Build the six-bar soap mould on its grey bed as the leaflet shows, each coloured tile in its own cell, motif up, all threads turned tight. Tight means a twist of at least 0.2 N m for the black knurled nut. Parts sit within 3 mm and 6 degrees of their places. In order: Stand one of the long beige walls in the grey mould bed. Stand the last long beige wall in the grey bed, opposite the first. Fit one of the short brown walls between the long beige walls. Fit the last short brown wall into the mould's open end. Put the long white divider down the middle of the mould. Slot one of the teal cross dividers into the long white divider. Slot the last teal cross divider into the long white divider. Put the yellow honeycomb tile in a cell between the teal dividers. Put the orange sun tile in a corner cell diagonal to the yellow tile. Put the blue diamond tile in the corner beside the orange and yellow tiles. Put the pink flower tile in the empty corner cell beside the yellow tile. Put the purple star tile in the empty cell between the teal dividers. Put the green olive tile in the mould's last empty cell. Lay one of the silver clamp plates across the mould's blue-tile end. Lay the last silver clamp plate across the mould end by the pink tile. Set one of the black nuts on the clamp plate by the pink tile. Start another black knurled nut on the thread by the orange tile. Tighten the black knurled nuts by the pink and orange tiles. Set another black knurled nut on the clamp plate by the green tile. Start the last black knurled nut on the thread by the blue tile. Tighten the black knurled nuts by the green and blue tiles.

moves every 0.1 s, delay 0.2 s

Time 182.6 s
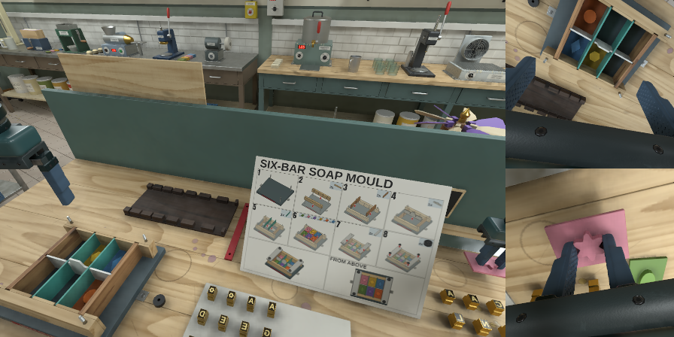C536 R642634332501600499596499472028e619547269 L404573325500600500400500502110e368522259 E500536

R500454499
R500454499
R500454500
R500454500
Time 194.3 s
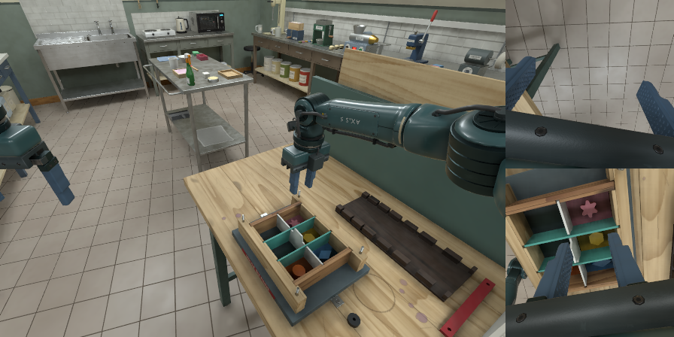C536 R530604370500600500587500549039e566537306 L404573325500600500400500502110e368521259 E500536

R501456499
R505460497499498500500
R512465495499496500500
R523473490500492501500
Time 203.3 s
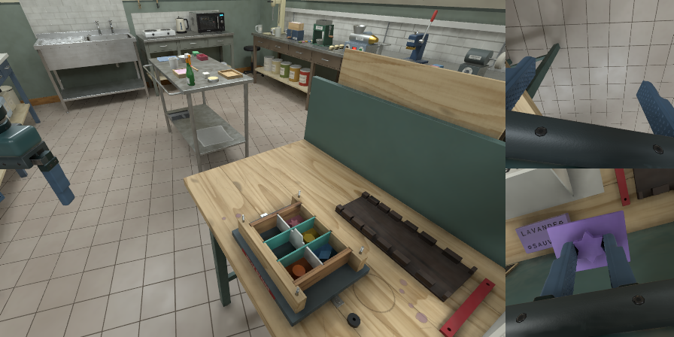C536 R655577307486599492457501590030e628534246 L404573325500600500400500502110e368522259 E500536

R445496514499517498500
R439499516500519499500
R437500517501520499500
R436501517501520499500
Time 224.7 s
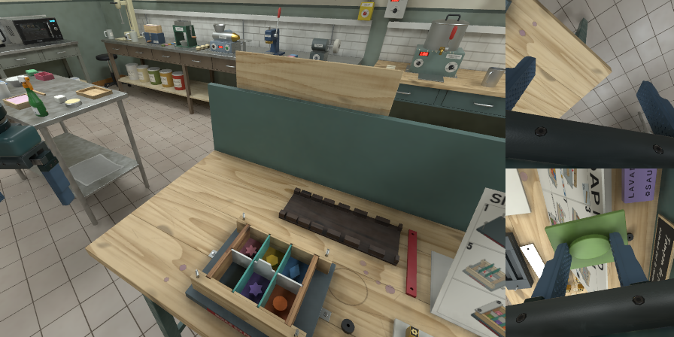C536 R665572307501600499542501591042e629535244 L404573325500600500400500502110e368522259 E500536

hold
hold
hold
hold
R494499498
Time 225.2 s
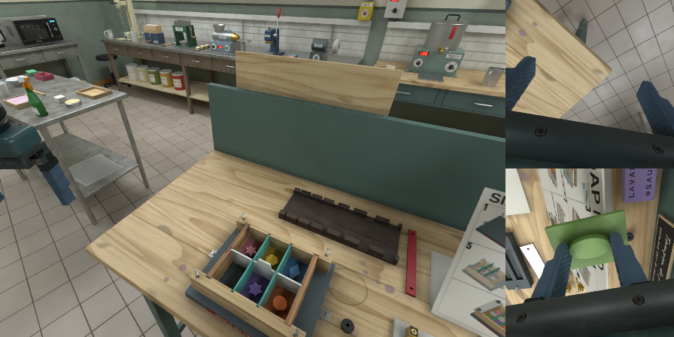C536 R665573307500600499542501591042e628535244 L404573325500600500400500502110e368522259 E500536

R486501497
R475504494
R464508491500501500500
R453511488
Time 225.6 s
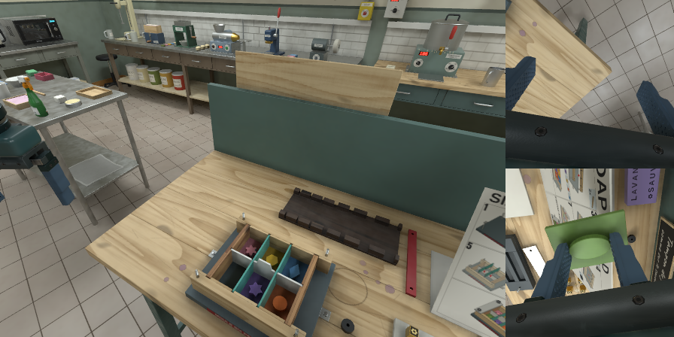C536 R661573306501600499542500591042e629536242 L404573325500600500400500502110e368522259 E500536

R445513487500501501500
R440514486
R439514486499501501500
R439514486499501501500
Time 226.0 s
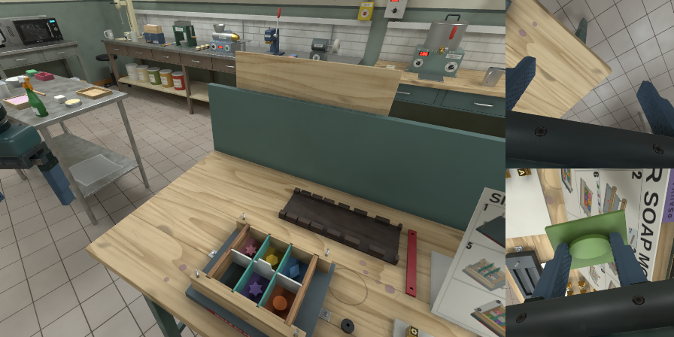C536 R640578302501600500543499590042e630542231 L404573325500600500400500502110e368522259 E500536

R439515486500501501500
R439515485500501501500
R439514486e499501503
R439514486500501501500e499499510
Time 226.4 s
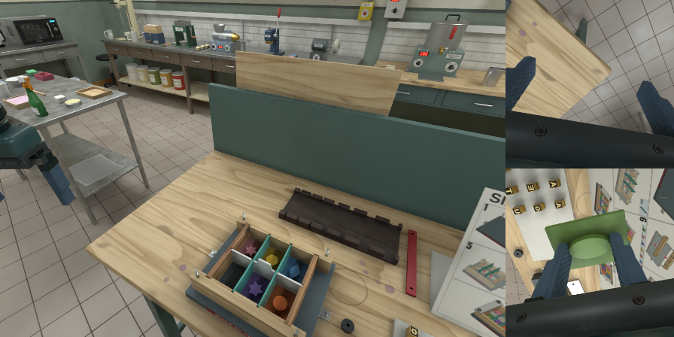C536 R614584296501600500544500590042e630544225 L404573325500600500400500502110e368522259 E500536

R439514487500502501500
R439514491
R440515496
R441515504500501501500e492480555
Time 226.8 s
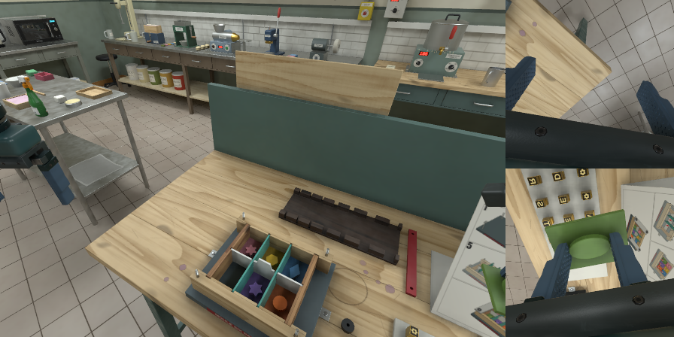C536 R587590291501600500546500589042e630543228 L404572325500600500400500502110e368522259 E500536

R441515511e484477565
R441514518500501501500e475478572
R442515522500501501500e466484572
R442515525500502501500
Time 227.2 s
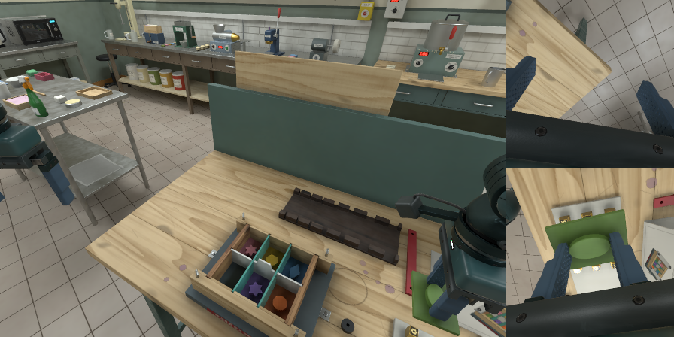C536 R562596294501600500547500588042e627535251 L404573325500600500400500502110e368522259 E500536

R442515526
R442514526
R441514526501501501500
R441515526e444504542
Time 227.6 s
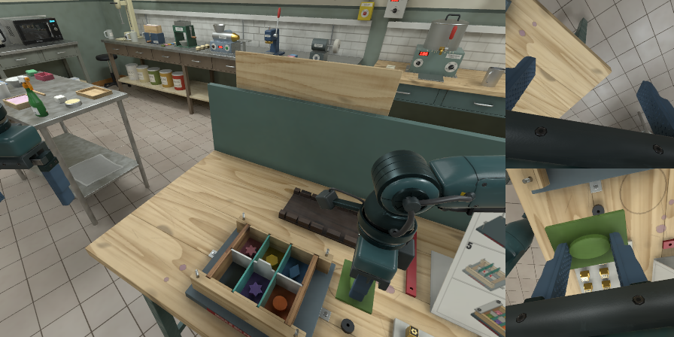C536 R538602304500600499548501588042e611531280 L404573325500600500400500502110e368522259 E500536

R441515526500501501500
R441514526
R442515525501501500500
R445516524501502500500
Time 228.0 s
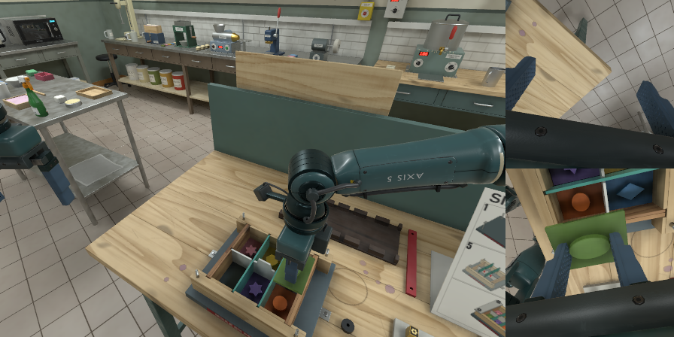C536 R514609315500600499550501587042e588533299 L404573325500600500400500502110e368522259 E500536

R449517523
R459520519
R469523514
R481524508501500501500
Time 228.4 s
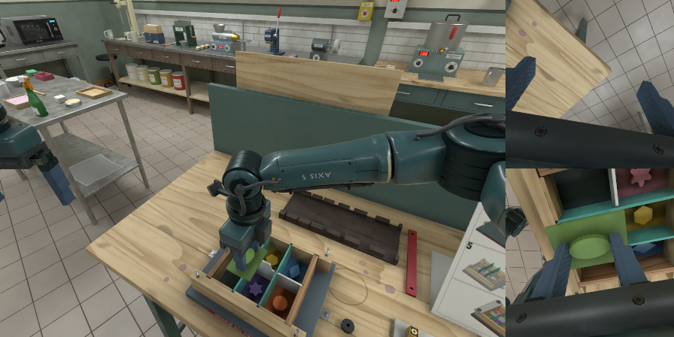C536 R492616326501600499551501586042e564539307 L404573325500600500400500502110e368522259 E500536

R491522504
R497516502
R499510501
R499505501
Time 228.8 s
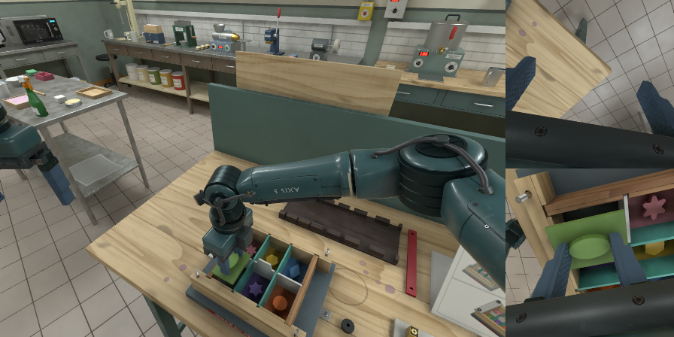C536 R486625329500600499551501586042e554546308 L404573325500600500400500502110e368522259 E500536

hold
hold
hold
R500501501500501500500
R501502501
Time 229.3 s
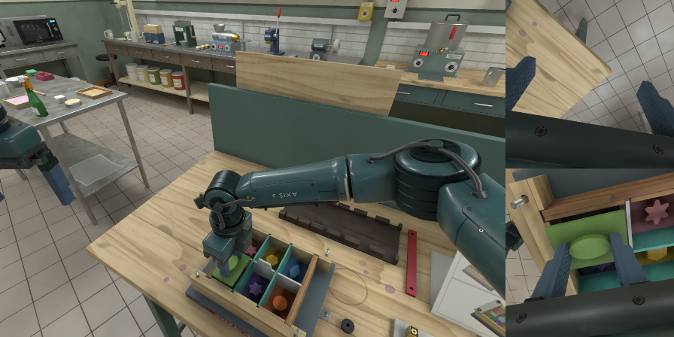C536 R485627329500600500551500586042e553548307 L404573325500600500400500502110e368522259 E500536

R501504501500501500500
R501506501
R500507501
R500507501
